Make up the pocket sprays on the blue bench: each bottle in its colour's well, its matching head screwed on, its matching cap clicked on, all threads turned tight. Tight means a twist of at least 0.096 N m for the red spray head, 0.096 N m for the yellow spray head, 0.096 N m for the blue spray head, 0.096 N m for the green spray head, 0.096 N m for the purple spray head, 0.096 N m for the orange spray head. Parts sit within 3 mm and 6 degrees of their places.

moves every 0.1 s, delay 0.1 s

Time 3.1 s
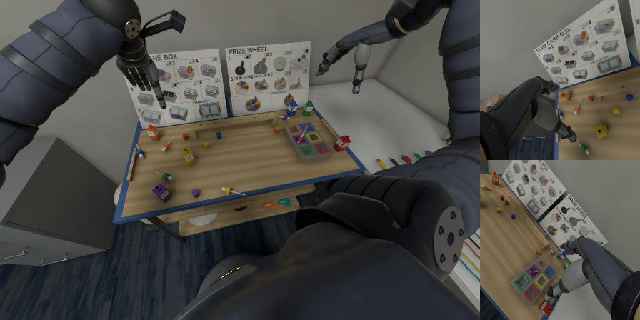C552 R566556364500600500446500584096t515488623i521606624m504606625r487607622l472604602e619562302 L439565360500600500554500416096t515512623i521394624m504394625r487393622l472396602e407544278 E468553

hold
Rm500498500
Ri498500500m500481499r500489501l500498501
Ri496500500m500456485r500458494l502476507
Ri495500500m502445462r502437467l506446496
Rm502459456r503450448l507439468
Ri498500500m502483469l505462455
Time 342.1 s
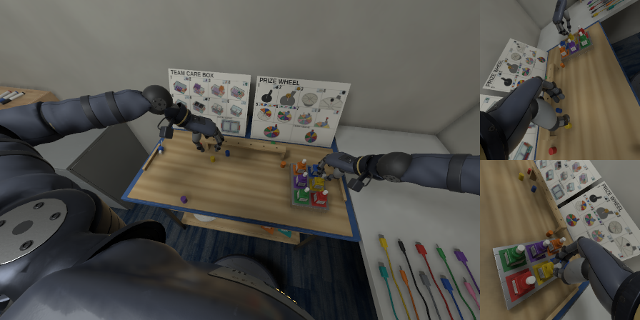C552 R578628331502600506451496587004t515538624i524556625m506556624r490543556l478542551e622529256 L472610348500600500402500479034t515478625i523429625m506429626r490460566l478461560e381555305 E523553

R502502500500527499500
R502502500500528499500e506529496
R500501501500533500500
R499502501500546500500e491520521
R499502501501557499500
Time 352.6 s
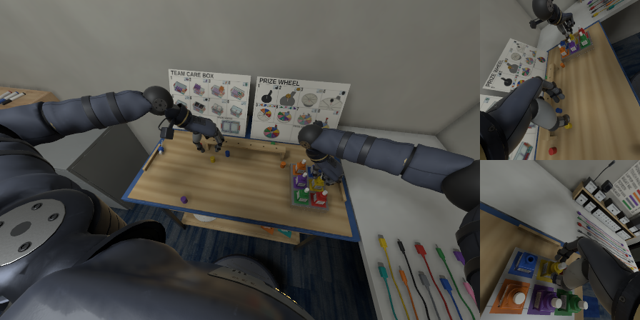C552 R578634332500600500592500462028t515526624i524569625m507568625r490542558l478540553e602561283 L472610349500600500402500479034t515478625i523429625m506429626r490460566l478461560e381555305 E523553

R500500500500472500500l500500503
R501500500500457500500r500498503e516483489
R501499500500446500500r500498503l500500502
R500499499500441500500r500499503e530479473
R500500499500440500500l500500502
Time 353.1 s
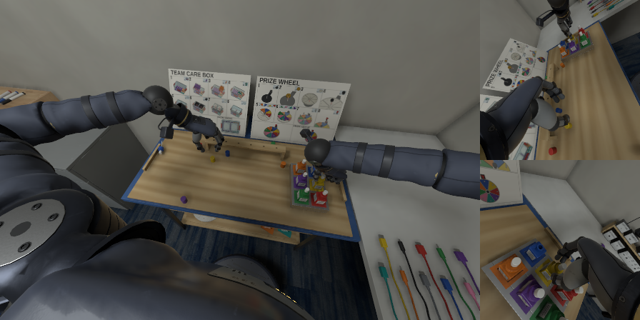C552 R578633332500600500595500531029t515525624i524569625m507569625r490539564l478540558e609554278 L472610348500600500402500479034t515478625i523429625m506429626r490460566l478461560e381555305 E523553

R500500499500439500500r500501501e530484464
R500500499500439500500r500501501
R500499500500440501500e524484463
R501498500500443501500
R501499500501460501500
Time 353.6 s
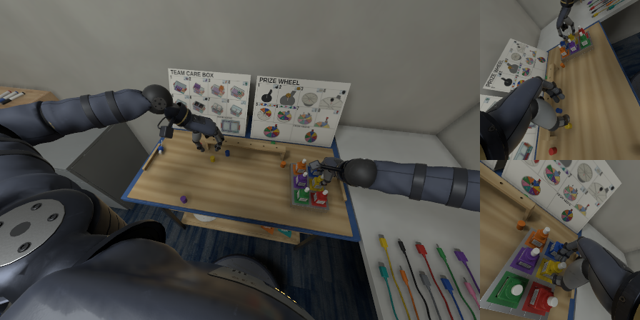C552 R578633332501600499514501599029t515525624i524569625m507569625r490540566l478540559e623546260 L472610349500600500402500479034t515478625i523429625m506429626r490460566l478461560e381555305 E523553

R501500501501479501500
R501500502500488500500e497490502
R500499501500490500500
R500499500500490500500
R500500500500490501500
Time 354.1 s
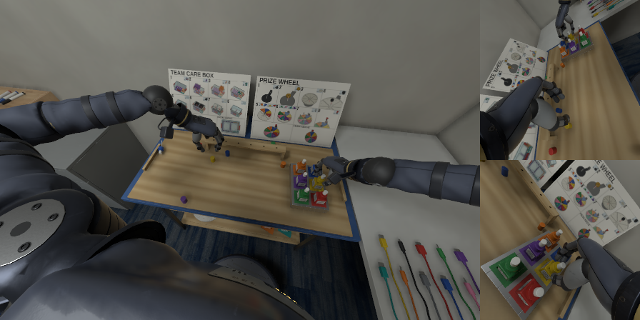C552 R578633331501600500477500597029t515525624i524569625m507569625r490540566l478540559e625539256 L472610348500600500402500479034t515478625i523429625m506429626r490460566l478461560e381555305 E523553

R500500500500490501500
R500500500500490500500
R500500500499490500500
R500500500499490500500e488485511
R501499500500490500500e495493504
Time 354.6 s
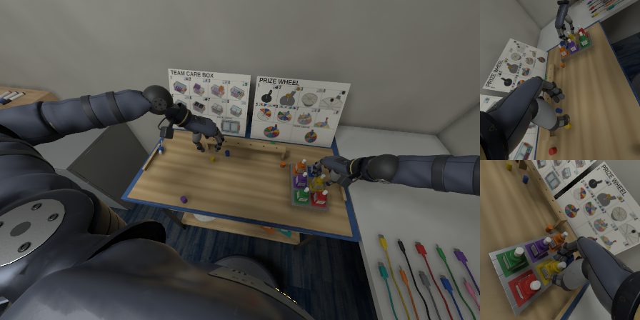C552 R578633331500600499459501591029t515525624i524569625m507569625r490540566l478540559e620531260 L472610349499600500402500479034t515478625i523429625m506429626r490460566l478461560e381555305 E523553

R501500500500490500500e501503500
R501500500500489500500e506510496
R500501499500488500500
R499500500500488500500
R500500499500488500500
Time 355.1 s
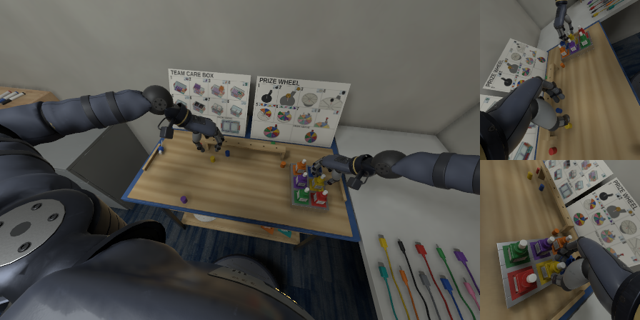C552 R578633332501600500442501582029t515525624i524569625m507569625r490540566l478540559e622535259 L472610349500600500402500479034t515478625i523429625m506429626r490460566l478461560e381555305 E523553

R500499500500488500500
R500500500500489500500
R500500500500489500500
R500500499500488500500
R500499500500488500500
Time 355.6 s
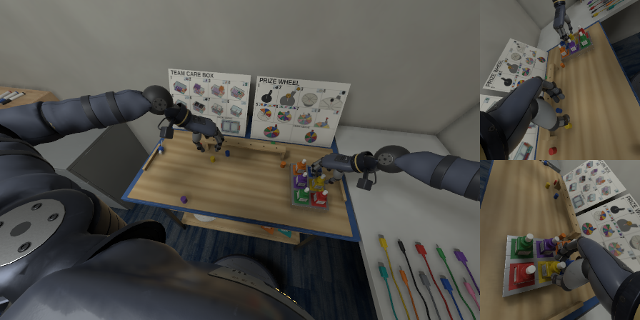C552 R578633332501600500426501567029t515525624i524569625m507569625r490540566l478540559e627547254 L472610349500600500402500479034t515478625i523429625m506429626r490460566l478461560e381555305 E523553

R500500500500487501500e500512501
R500500500500474500500
R500500500500459500500e489522520
R500501500500449500500
R499500501500443500500e472513540
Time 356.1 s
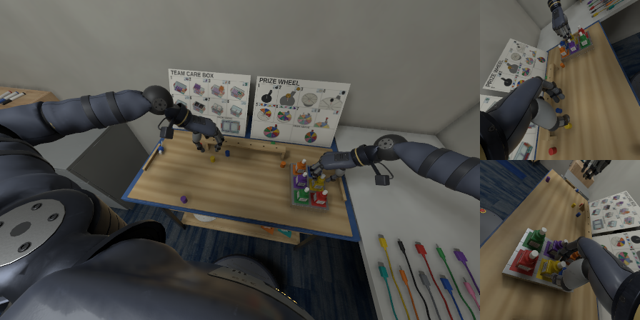C552 R578633332501600500403501524029t515525624i524569625m507569625r490540566l478540559e625555258 L472610349499600500402500479034t515478625i523429625m506429626r490460566l478461560e381554306 E523553

R499500501499446500500
R499499501499456500500
R500500499500471499500t500504501i500495500m499496501
R501500499500487499500
Rt500504500i500494500m500495500
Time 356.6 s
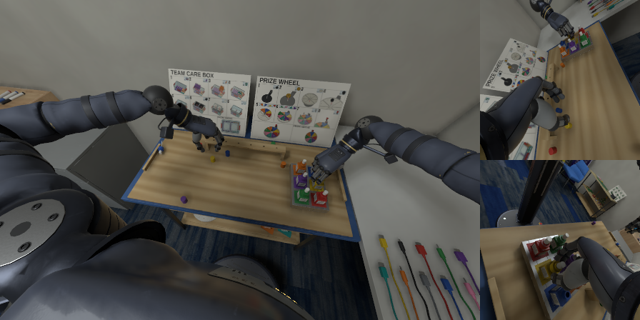C552 R578633331500600501413500450025t515526624i524566626m506567625r490540566l478540559e612561274 L472610348500600500402500479034t515478625i523429625m506429626r490460566l478461560e381555305 E523553

Rt500503499i500498499m500498499
R500500500500508500500t501512497i499494498m500495498r500500498l501500499
R499501501500520500500t502519494i499492497m499492497r500500497l501500497e513497486
R500501500500535500500t502519494i499491497
R501500499500549499500t503519494i498490497m500491497r500500497e530490463
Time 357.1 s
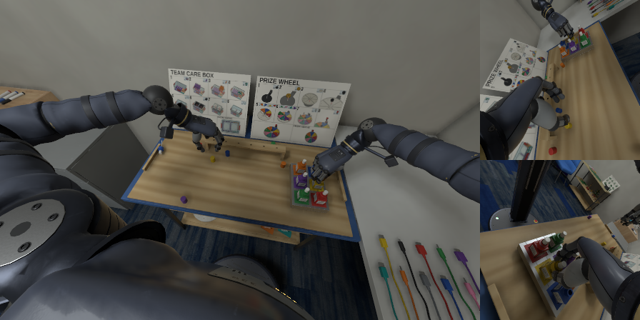C552 R578634332501600500405500468017t515531624i524563625m506563625r490540564l479540557e614561272 L472610348500600500402500479034t515478625i523429625m506429626r490460566l478461560e381554305 E523553

R501500499501556500500t503519494m500491496r500500497l501501498
R501500500501555500500t503521493i498489497m500490496l501501498e524481464
R500500500501549501500r500500497l500500498
R499499500501534501500t503520493m500491496l500500498
R499500500501520501500t503519494i498490497r500501497l500500498e502483495
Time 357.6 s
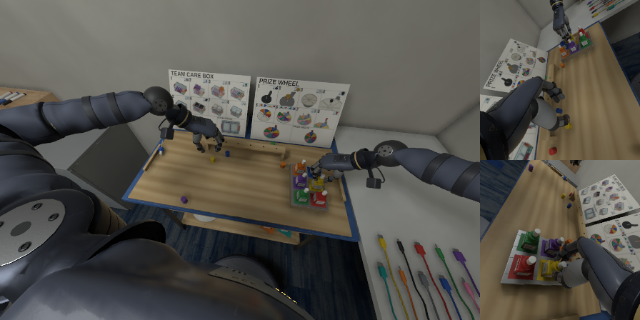C552 R578635332500600500417501556017t514531624i524563625m506563625r490540560l479540554e626554256 L472611349500600500402500479034t515478625i523429625m506429626r490460566l478461560e381555305 E523553

R500500500500513500500t503517494i498491497m500492497l500501498 L500500500
R500500500500512499500t503516495m499493497l500501498
R500500500500512499500i499492497r499501499
R500500500500512500500t503515495l500501499
R500500500500511500500i499492498r500501499
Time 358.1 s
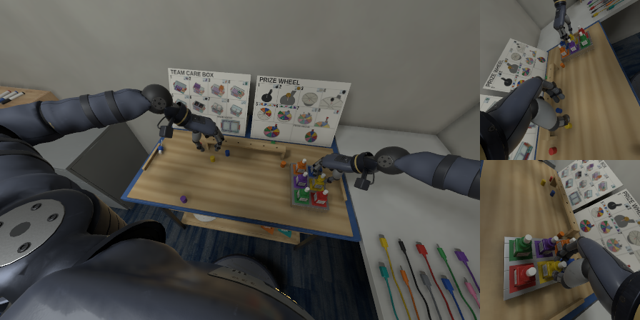C552 R578633332501600500434501575017t514531624i524563625m506563625r490541557l478541551e626544255 L472609348500600500402500479034t515478625i523429625m506429626r490460566l478461560e381554305 E523553

R500500500501511500500
R501500500501512499500t503518494i498491497r500502499e484471516
R501500500500512500500e483473516
R500500500499512500500
R499500499499511500500i498490497m500492497e502502498
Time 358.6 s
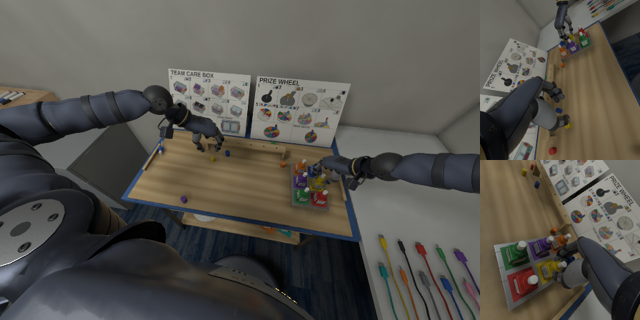C552 R578634332500600500451500587017t514531624i524563625m505563624r490543556l478542551e620532261 L472610348500600500402500479034t515478625i523429625m506429626r490460566l478461560e381554305 E523553

R500500500500511500500t503519494
R501500500500512500500
R501500500500512500500
R501500501501511500500
R500500500501511500500
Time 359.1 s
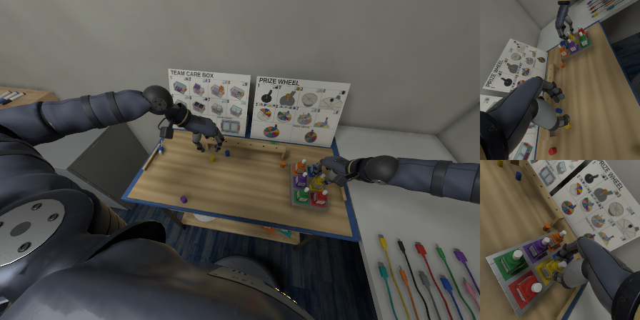C552 R578634332500600500470500595017t514531624i523563625m505563625r490543556l478542551e624539257 L472610349500600500402500479034t515478625i523429625m506429626r490460566l478461560e380555305 E523553

R500500500500511500500
R500500500500511500500t503518494
R500500500500511500500
R500500500500513500500
R500500500500529500500t503517495e496513509
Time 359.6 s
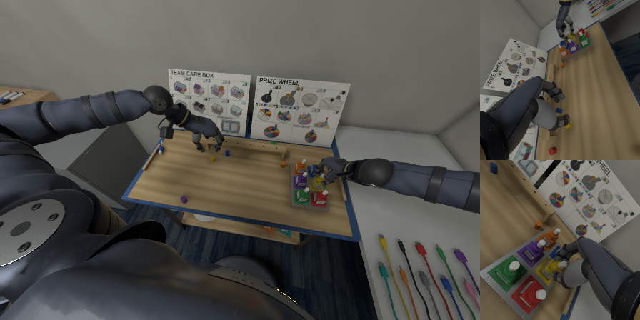C552 R578634332500600500490500599017t514531624i523563625m505563625r490543556l478542551e627545254 L472610348500600500402500479034t515478625i523429625m506429626r490460566l478461560e381555305 E523553

R500500500500548500500
R500500500500558500500e480518532
R499500500500561499500
R499500501500561499500e469515541
R499500500500561499500t503516495i499491497m501493497e465512540
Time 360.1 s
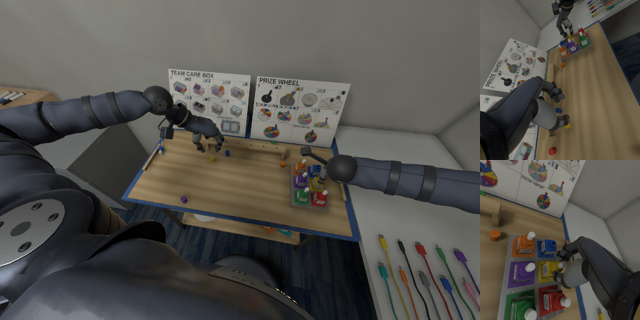C552 R578634332499600500573500568017t514531624i523563625m505563625r490543556l478542551e620554265 L472610348499600500402500479034t515478625i523429625m506429626r490460566l478461560e381554305 E523553

R500500500499561499500e465513535
R500500500499560499500
R499501499499551500500e474517520
R499501499499539500500t502513496i499493498m499495498e480501516
R500500500500522500500t501505499i499497499m500498499
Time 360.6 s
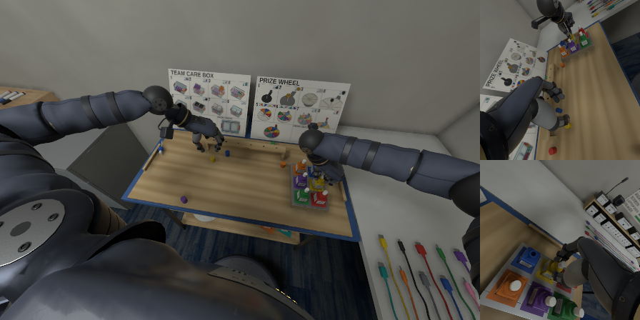C552 R578634331500600500597500474017t515531624i524563625m507563625r490543556l478542551e604562281 L472610348500600500402500479034t515478625i523429625m506429626r490460566l478461560e381555305 E523553

Rt500499500i500501500m500501500
Rt500498500i500502500m500502500
R500500500t500497500i500503500m500503500
Rt500497500i500504500m500503500
hold
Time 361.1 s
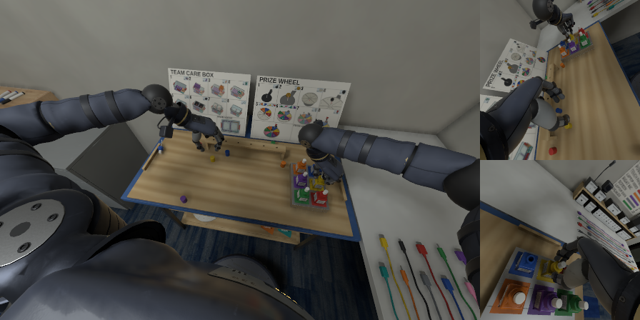C552 R578633332500600500592500462023t514527624i524566625m506566625r490543556l478542551e601560283 L472609349500600500402500479034t515478625i523429625m506429626r490460566l478461560e381554305 E523553

Rt501498500m500502500r500498504l501498502
R500500499r500499503l500499503
R500500499500494500500i500501500r500498507l501498506
R501500500500481500500m500501500r500499504l500499504
R501499500500466500500t500499500r500500504e512486492
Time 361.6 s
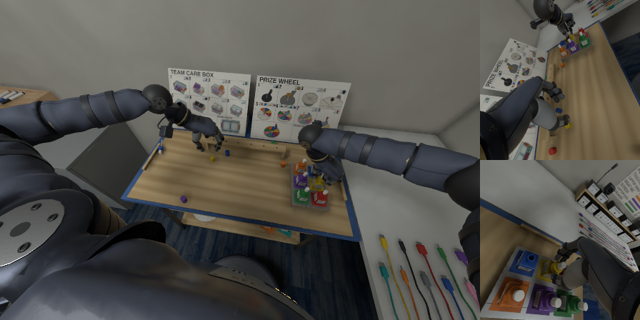C552 R578633332500600500595500468028t515525624i524569625m506568625r490541561l479540555e602560283 L472609348500600500402500479034t515478625i523429625m506429626r490460566l478461560e381554305 E523553

R501499500500452500500r500500502l500500502
R500499499500443500500r500500502e527479478
R500500499500440500500r500500502
R500500499500439500500r500500502l500500501e530482467
R500500499500439500500r500499501
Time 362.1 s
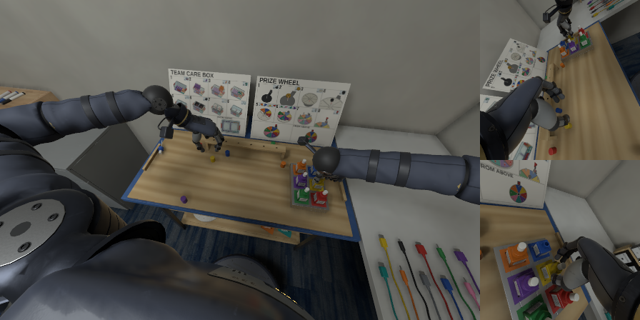C552 R578634332500600500581500559030t515524624i524569625m507569625r490541565l478540558e613552274 L472610348500600500402500479034t515478625i523429625m506429626r490460566l478461560e381555305 E523553

R500499500500439500500r500499501e528484461
R500499500500440501500l501500501
R501499500500449501500e511481478
R501499500501468501500
R500499501501483501500
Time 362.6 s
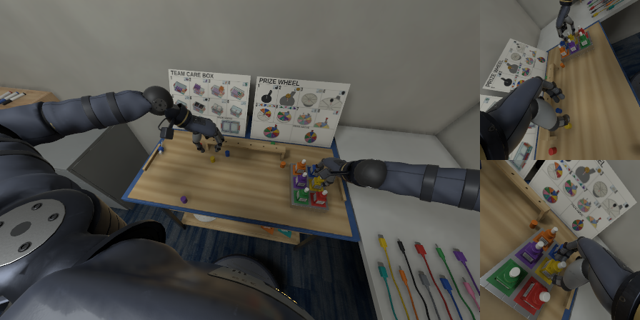C552 R578634332501600500493500600030t515524624i524569625m507569625r490540566l479540559e625543258 L472610349499600500402500479034t515478625i523429625m506429626r490460566l478461560e380554306 E523553

R500500501500489501500
R501500500500490500500
R501499500500491500500
R500500500500491500500
R500500500500490500500
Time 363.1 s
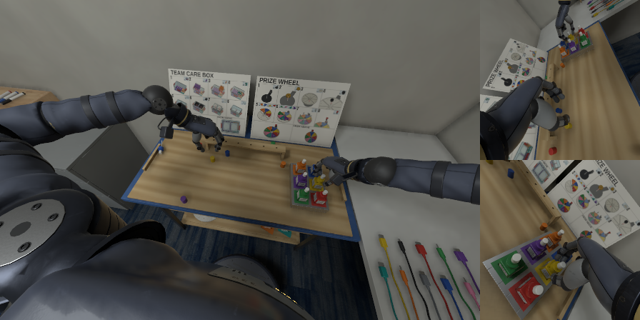C552 R578634332501600500473500596030t515524624i524569625m507569625r490540566l479540560e624538257 L472610349500600500402500479034t515478625i523429625m506429626r490460566l478461560e381554305 E523553

R500500500499490500500
R500500500499490500500e488482511
R500500500500490500500e491488508
R500500500500490500500e496496504
R501500500500490500500
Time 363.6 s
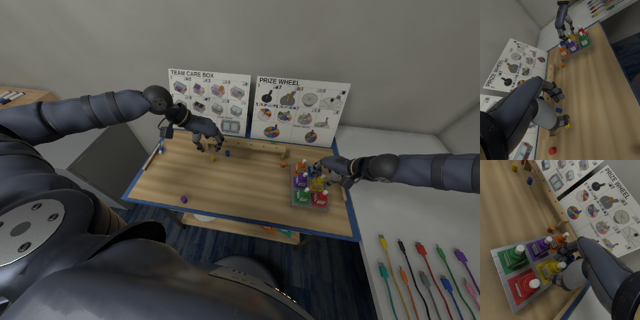C552 R578634332501600500455500589030t515524624i524569625m507569625r490540566l479540560e620531261 L472610348500600500402500479034t515478625i523429625m506429626r490460566l478461560e381555305 E523553

R501500500500489500500e507510494
R499500500500489500500
R499500500500488500500
R501500499500488500500
R501499499500489501500
